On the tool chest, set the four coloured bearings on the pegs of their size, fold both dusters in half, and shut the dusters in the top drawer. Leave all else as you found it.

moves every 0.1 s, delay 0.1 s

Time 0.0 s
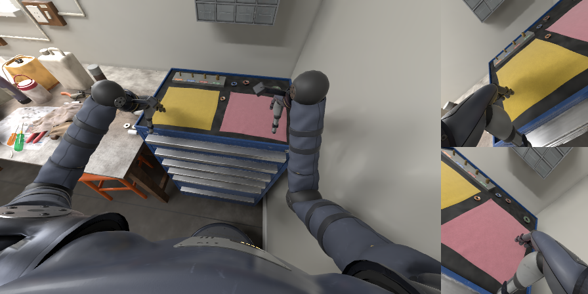C556 R549598345500600500517500598096t515488623i521606624m504606625r487607622l472604602e561613276 L436610356500600500483500402096t515512623i521394624m504394625r487393622l472396602e387598276 E509556

hold
E509499
E531497
E563494
E596491
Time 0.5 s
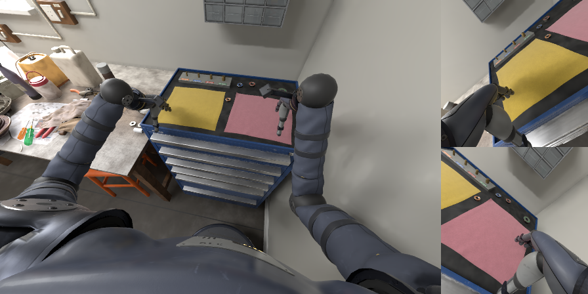C556 R557598341500600500524500597096t515488623i521606624m504606625r487607622l472604602e564613272 L445610360500600500476500403096t515512623i521394624m504394625r487393622l472396602e390598284 E513556

E623488
E640487
E646486
E638487
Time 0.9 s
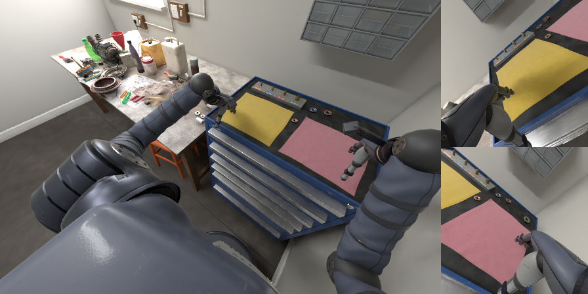C553 R605599297500600500570500572096t515488623i521606624m504606625r487607622l472604602e577614233 L518611369500600500431500428096t515512623i521394624m504394625r487393622l472396602e432599330 E543553

E619489
E589492
E554495
hold
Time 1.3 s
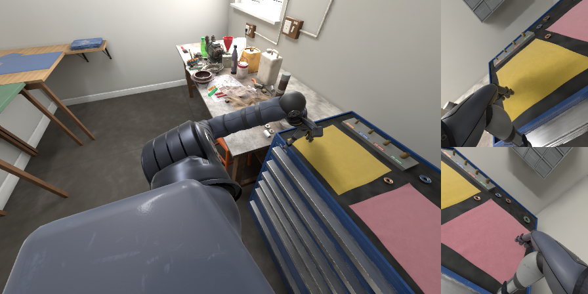C550 R624600237500600500595500530096t515488623i521606624m504606625r487607622l472604602e569615195 L582612342500600500405500470096t515512623i521394624m504394625r487393622l472396602e488600349 E572550

hold
hold
hold
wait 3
R500496500e500496500 L500496500e500496500
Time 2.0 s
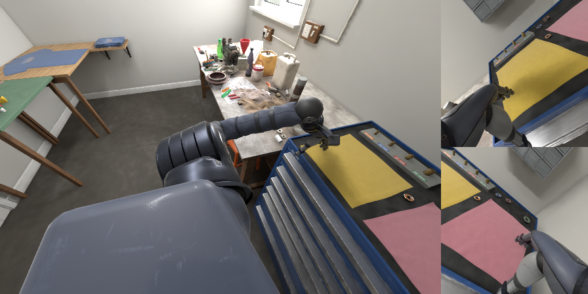C550 R625600230500600500597500525096t515488623i521606624m504606625r487607622l472604602e567615191 L588612337500600500403500475096t515512623i521394624m504394625r487393622l472396602e495600350 E575550

R500490500e500490500 L500490500e500490500
R500483500e500483500 L500483500e500483500
R499477500e501479501 L499477500e501479500
R499472499e503476502 L499472499e502477501
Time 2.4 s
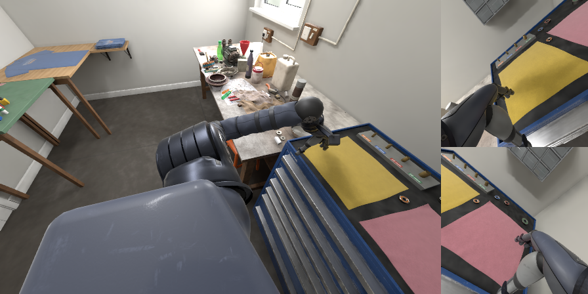C550 R625599230500600500597500525096t515488623i521606624m504606625r487607622l472604602e567616191 L588612337500600500403500475096t515512623i521394624m504394625r487393622l472396602e495601350 E575550

R500475499e502477501 L500475499e502478501
R500480500e500479500 L501479500e500479500
R500480500e500479500 L500480500e500479500
R500479500e500479500 L500479500e500479500
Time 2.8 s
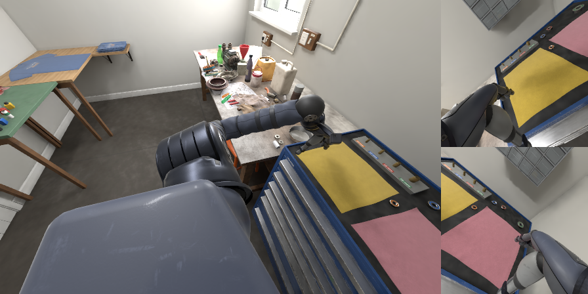C550 R625598230500600500597500525096t515488623i521606624m504606625r487607622l472604602e568615191 L588610337500600500403500475096t515512623i521394624m504394625r487393622l472396602e496601350 E575550

R500480500e500480500 L500480500e499479500
R500480500e500480500 L500480500e500480500
R500480500e500480500 L500480500e500480500
R500480500e499480500 L500480500e500480500
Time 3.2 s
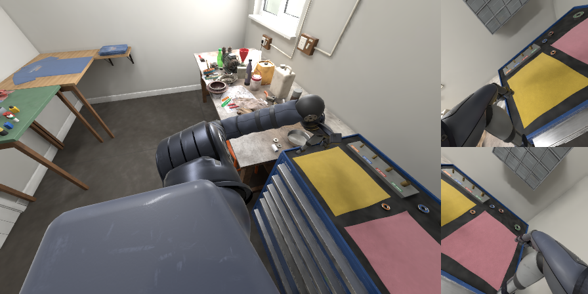C550 R625598230500600500597500525096t515488623i521606624m504606625r487607622l472604602e568615191 L588610337500600500403500475096t515512623i521394624m504394625r487393622l472396602e496601350 E575550

R500481500e499481499 L500481500e499480499
R500485500e497482498 L500484499e498481499
R500491500e496488498 L500491499e497487499
Le498495499
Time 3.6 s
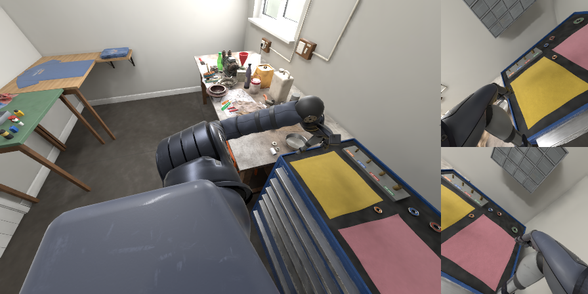C550 R625600230500600500597500525096t515488623i521606624m504606625r487607622l472604602e568615191 L588611337500600500403500475096t515512623i521394624m504394625r487393622l472396602e496601350 E575550

hold
hold
R500499500
hold
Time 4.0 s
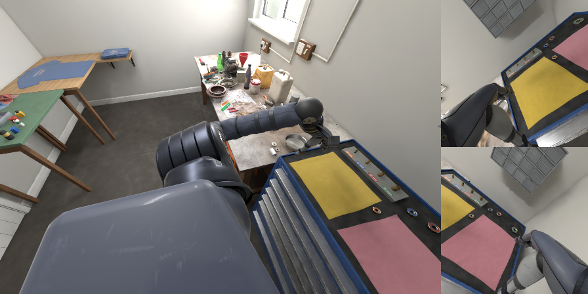C550 R625600230500600500597500525096t515488623i521606624m504606625r487607622l472604602e567615190 L588612337500600500403500475096t515512623i521394624m504394625r487393622l472396602e495600349 E575550

Rm500499500 L499499500
Ri498500500m500488501r500494501l500499500
Ri496500500m500457488r500467498l502482507
Ri495500500m502442464r502438474l505451500
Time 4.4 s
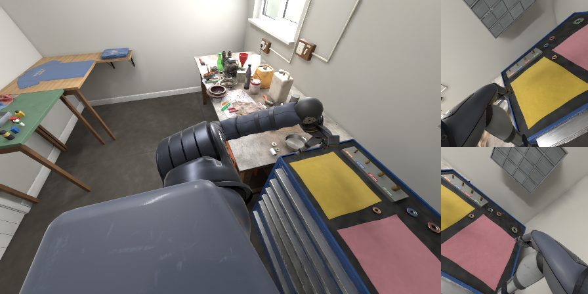C550 R625600230500600500597500525096t515488623i520606624m504599626r487603622l472603603e567615191 L588612337500600500403500475096t515512623i521394624m504394625r487393622l472396602e495600350 E575550

Rm502455454r502444453l507437475
Ri498500500m502479465r503468451l505455455
Rl503483458
Rm500498493r500499491l500499479
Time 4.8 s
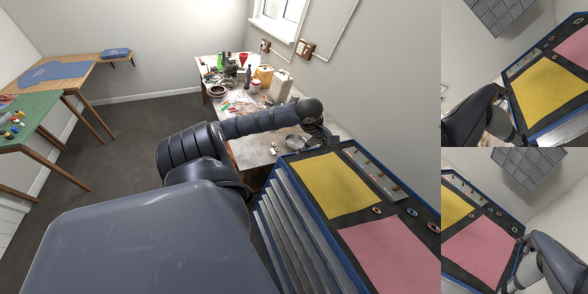C550 R625600230500600500597500525072t515488623i516604624m506544580r490540574l478538573e567615191 L588612337500600500403500475096t515512623i521394624m504394625r487393622l472396602e495600350 E575550

Rm500500495r501500498l501500496
Rr501500498l501500498 B500500502
Rr500500498 B500500507
Rr500500498l500501498 B500500516
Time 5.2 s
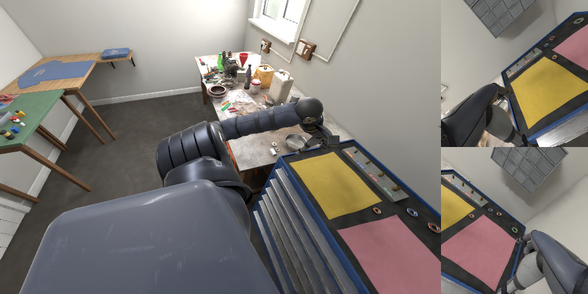C550 R625600230500600500597500525072t515488623i516605624m506544574r491539569l479538561e567615190 L588612337500600500403500475096t515512623i521394624m504394625r487393622l472396602e495600350 E575550

Rr500500498 B500500525
L499500501 B500500534
Rr500501499 B500500542
R499500501 L499500501 B500500550
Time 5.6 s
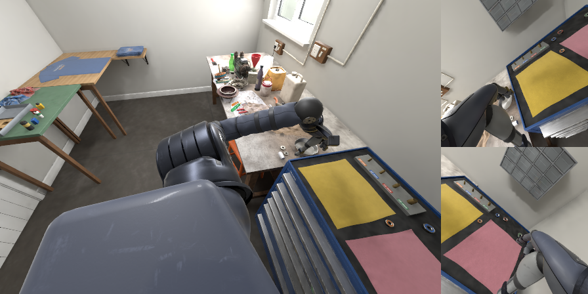C550 R625600230500600500597500525072t515488623i516605624m506544574r490539567l479539560e566615189 L588612337500600500403500475096t515512623i521394624m504394625r487393622l472396602e497600350 E575550

L499499501 B500500557
R500499501 B500500563
R500499501 B500500568
L499500500 B500500572
